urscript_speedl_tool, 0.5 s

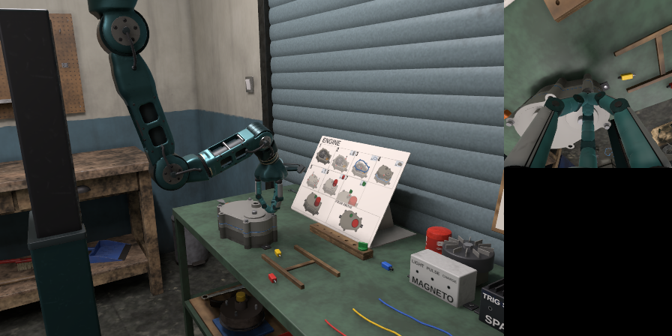R 42 412 1168, -1 100 -1, -48 -1 -87, 0, tips 0 -7 153, 5 3 152, -6 3 152. Base. Camera 520, -1 24 97, 100 5 0

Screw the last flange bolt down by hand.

speedl(in_tool([0.001, -0.001, 0.009, 0.00, 0.00, -1.93]), a=5)
rq_move(198)
set_thumb([0.000, 0.000, 0.000])
set_index([0.000, 0.000, 0.000])
set_middle([0.001, 0.000, -0.002])
set_base([0.000, 0.000, 0.000])
